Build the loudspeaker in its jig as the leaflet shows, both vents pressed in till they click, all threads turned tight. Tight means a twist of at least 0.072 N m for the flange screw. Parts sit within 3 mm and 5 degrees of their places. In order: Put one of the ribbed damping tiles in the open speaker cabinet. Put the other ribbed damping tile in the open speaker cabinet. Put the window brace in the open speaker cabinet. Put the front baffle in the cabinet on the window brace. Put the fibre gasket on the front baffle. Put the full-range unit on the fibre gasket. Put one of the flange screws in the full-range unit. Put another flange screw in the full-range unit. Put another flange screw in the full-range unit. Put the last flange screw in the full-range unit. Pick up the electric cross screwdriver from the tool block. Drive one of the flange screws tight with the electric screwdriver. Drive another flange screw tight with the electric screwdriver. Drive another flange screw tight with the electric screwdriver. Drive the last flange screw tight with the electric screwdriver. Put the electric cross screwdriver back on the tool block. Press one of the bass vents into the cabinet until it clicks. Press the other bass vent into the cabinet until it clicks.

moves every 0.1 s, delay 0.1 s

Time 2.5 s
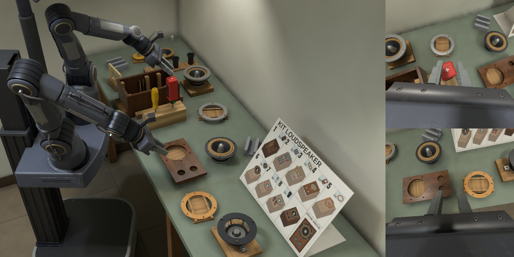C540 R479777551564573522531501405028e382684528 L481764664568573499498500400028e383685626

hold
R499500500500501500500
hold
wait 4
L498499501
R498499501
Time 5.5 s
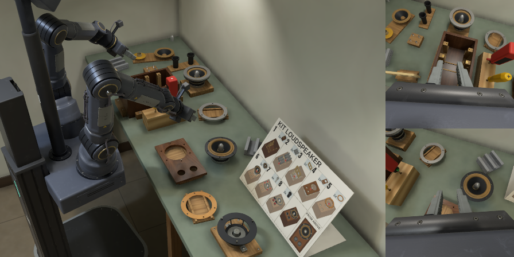C540 R502777606538573556582500443028e441684528 L432763695554573542561500421028e380685604

B501488539
B501492528
B501495516
hold
hold
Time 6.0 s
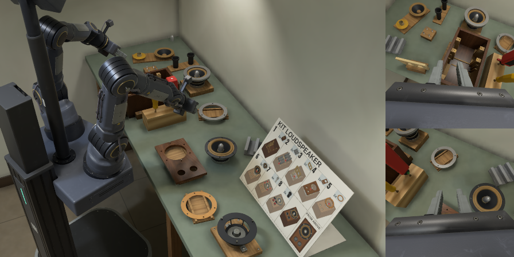C540 R503777615533573559587500451028e448684531 L424763697550573547568500427028e381685601

hold
hold
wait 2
R501497501500500499500
R504494505501499497500
R508490509503498494500
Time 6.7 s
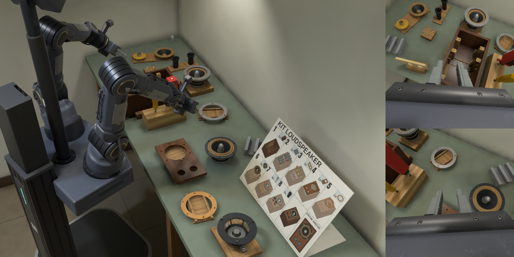C540 R503777615533573559587500451028e448684531 L424763697550573546568500427028e381685601

R513485512504498492500
R517480515504498489500
R521474518504498487500
R524469520505499484500
R527465521505500482500
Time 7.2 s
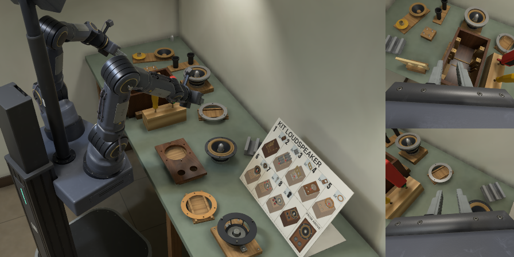C540 R511769622542563565588488454028e450684533 L424763697550573546568500427028e381685601

R529462520504500480500
R532457520504502478500e510502506
R534455516503504478500e511502505
R537453511501507478500e511502506
R534451509499508477500e511502508
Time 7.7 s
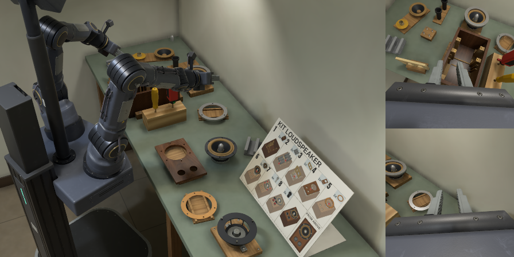C540 R528749632563539567578462450028e454684536 L424763697550573546568500427028e381685601

R533454503497511479500e512503508
R533457497495514481500e513503508
R531462492493516484500e513504508
R529467487490517488500e514505508
R525475482488518492500e514505507
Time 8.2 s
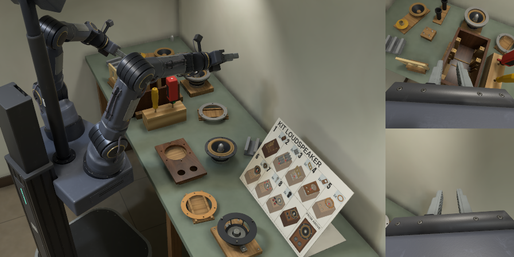C540 R546725633586517549547435441028e461686540 L424763697550573546568500427028e381685601

R522482479485519497500e515506508
R517492478483518502500e515507508
R512500477482516507500e515507507
R507507476481513512500e515507506
R501516477481510518500e516508505
